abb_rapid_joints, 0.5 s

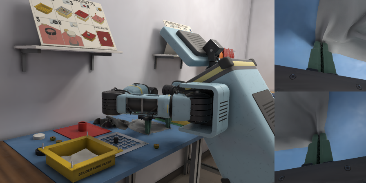R joints 120 32 -88 117 -93 92 -92, 434 -98 17, 0 0 -100, -4 -100 0, 2. L joints 121 28 -89 113 88 -91 83, 445 77 18, -1 0 -100, -4 -100 0, 2. Torso joints 304. Base. Camera -293 997 410, 66 -74 -15, -74 -67 4
T_ROB_R: MoveAbsJ [119.9,31.6,-88.2,117.1,-92.8,91.5,-92.1], vmax, fine, tool0;
T_ROB_R: g_MoveTo 2.3;
T_ROB_L: MoveAbsJ [120.7,27.9,-88.8,112.8,87.8,-90.7,82.5], vmax, fine, tool0;
T_ROB_L: g_MoveTo 2.3;
Set_torso [304.3];
Set_base [0.0,0.0,0.0];

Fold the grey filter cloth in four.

T_ROB_R: MoveAbsJ [122.6,33.1,-85.2,124.4,-88.1,94.2,-88.8], vmax, fine, tool0;
T_ROB_R: g_MoveTo 0.0;
T_ROB_L: MoveAbsJ [123.3,27.9,-85.7,121.4,92.5,-93.9,94.0], vmax, fine, tool0;
T_ROB_L: g_MoveTo 0.0;
Set_base [-0.2,0.0,0.0];
